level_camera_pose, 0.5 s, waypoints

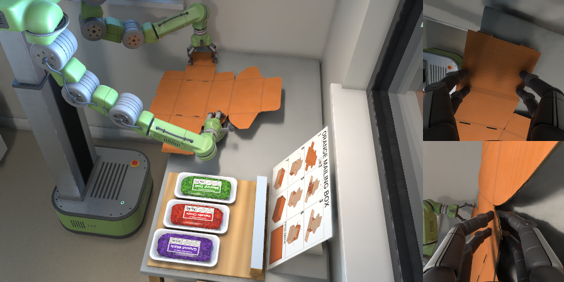R 50 1279 1253, 24 33 91, 31 87 -39, 0, tips 19 -4 145, 18 9 146, -18 4 146, -18 -9 148. L -27 1304 1671, 5 100 -1, 99 -5 11, 90, tips 18 53 147, 18 -53 147, -18 -53 147, -18 52 147. Base. Camera 2104, 1 75 66, 100 -1 0
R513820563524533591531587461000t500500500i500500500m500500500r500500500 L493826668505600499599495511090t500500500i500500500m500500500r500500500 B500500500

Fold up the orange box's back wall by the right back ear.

R512820563519534592546580461000t500518489i500466479m500471480r500537476 L493829667500600500599500511075i500506500m500501499r500501500
